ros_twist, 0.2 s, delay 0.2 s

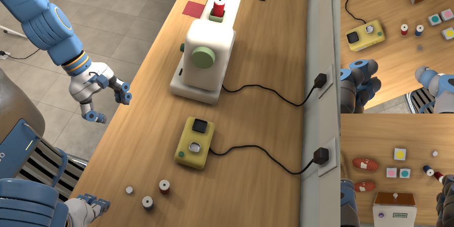R 546 -142 268, 0 0 -100, 0 100 0, 115, tips 0 -72 116, 15 70 117, -15 70 117. L 470 145 267, 51 -14 -85, -32 -95 -4, 48, tips 0 36 116, 15 -35 117, -15 -35 117. Camera 713 -133 766, -16 52 -84, 95 32 1

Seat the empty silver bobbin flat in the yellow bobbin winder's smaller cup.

right_twist: {linear: {x: 0.000, y: 0.000, z: 0.000}, angular: {x: 0.00, y: 0.00, z: 0.00}}
right_gripper: {position: 0.115}
right_thumb: {thumb_x: 0.000, thumb_y: 0.000, thumb_z: 0.000}
right_index: {index_x: 0.000, index_y: 0.000, index_z: 0.000}
right_middle: {middle_x: 0.000, middle_y: 0.000, middle_z: 0.000}
left_twist: {linear: {x: 0.002, y: -0.097, z: -0.066}, angular: {x: -0.01, y: -0.30, z: -0.14}}
left_gripper: {position: 0.040}
left_thumb: {thumb_x: 0.000, thumb_y: 0.001, thumb_z: 0.003}
left_index: {index_x: 0.000, index_y: 0.001, index_z: 0.001}
left_middle: {middle_x: 0.000, middle_y: 0.001, middle_z: 0.001}
